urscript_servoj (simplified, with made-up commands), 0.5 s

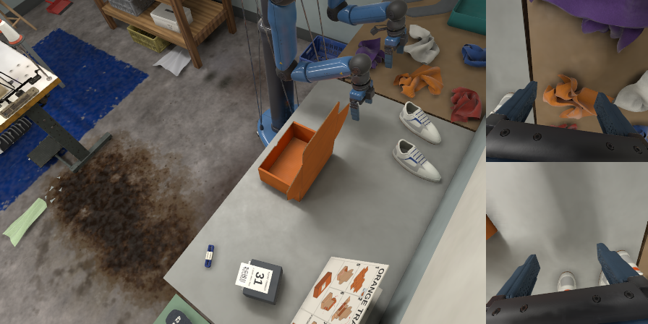R joints -6 -6 126 -2 -108 8, 417 -188 950, 21 -1 -98, 5 100 0, 94. L joints -16 -6 126 -3 -109 11, 410 134 952, 21 -1 -98, 6 100 0, 94. Torso joints 740. Base. Camera 656 -1062 2030, -41 33 -85, 80 59 -15
right: servoj([-0.1004, -0.1022, 2.2006, -0.0316, -1.8915, 0.1333])
right: rq_move(0)
left: servoj([-0.2730, -0.0966, 2.2044, -0.0493, -1.8983, 0.1942])
left: rq_move(1)
set_torso([0.740])
set_base([0.000, 0.000, 0.0000])

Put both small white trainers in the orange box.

right: servoj([-0.0249, 0.1911, 1.8509, -0.0492, -1.8778, 0.1514])
left: servoj([-0.3930, 0.2040, 1.8462, -0.0333, -1.8781, 0.2116])
set_base([0.000, 0.000, -0.0001])
